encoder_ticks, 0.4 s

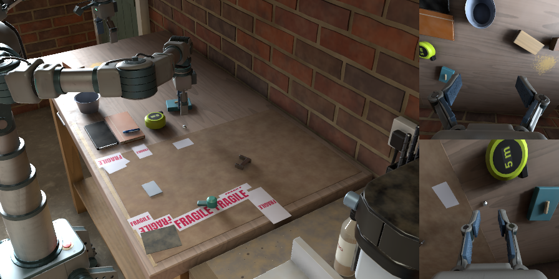R joints 97 47 -102 90 -86 82 -115, 536 -273 975, -1 1 -100, 38 92 1, 34. L joints 107 28 -87 101 -74 97 -105, 447 70 1137, 0 0 -100, 0 100 0, 96. Torso joints 392. Base. Camera -183 -1422 1760, 48 67 -56, 81 -59 -1
3152,2583,884,3074,1072,2978,739,34,3269,2364,1056,3197,1204,3154,848,96,392,0,0,2048

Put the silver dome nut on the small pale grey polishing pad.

3143,2595,882,3080,1065,2967,741,34,3269,2365,1056,3197,1204,3154,848,96,393,0,0,2048
